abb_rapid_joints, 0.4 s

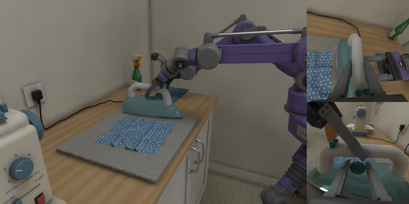R joints 38 50 121 81 83 85, 605 -406 105, 67 69 -26, 72 -70 0, 40. L joints -37 58 87 26 43 165, 611 -406 143, 32 -67 -67, -67 -66 34, 29. Torso joints 275. Camera 900 514 457, -29 -88 -37, -95 32 -2
T_ROB_R: MoveAbsJ [38.3,50.3,121.1,80.5,82.9,85.1], vmax, fine, tool0;
T_ROB_R: g_MoveTo 40.3;
T_ROB_L: MoveAbsJ [-36.7,58.0,86.7,25.5,42.7,164.9], vmax, fine, tool0;
T_ROB_L: g_MoveTo 29.2;
Set_torso [274.7];

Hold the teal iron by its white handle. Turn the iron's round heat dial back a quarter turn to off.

T_ROB_R: MoveAbsJ [38.0,62.1,108.0,78.7,99.0,80.6], vmax, fine, tool0;
T_ROB_R: g_MoveTo 30.5;
T_ROB_L: MoveAbsJ [-36.7,58.0,86.7,25.3,42.6,165.2], vmax, fine, tool0;
T_ROB_L: g_MoveTo 0.0;
